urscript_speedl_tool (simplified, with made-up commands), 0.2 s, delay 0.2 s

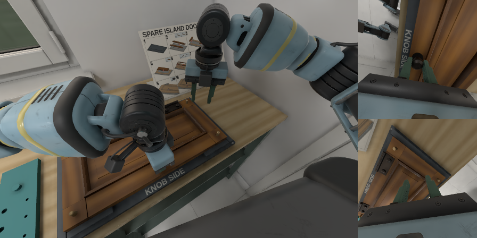R 76 295 353, 0 100 0, 99 0 -16, 42. L -58 369 161, 0 100 1, -52 -1 85, 28. Base. Head -17 49. Camera 437, 0 75 66, 100 0 0

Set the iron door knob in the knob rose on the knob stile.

right: speedl(in_tool([0.000, 0.000, 0.000, 0.00, 0.00, 0.00]), a=5)
right: rq_move(157)
left: speedl(in_tool([0.000, 0.000, 0.000, 0.00, 0.00, 0.00]), a=5)
left: rq_move(156)
set_base([0.000, 0.000, 0.00])
set_head([0.00, 0.00])
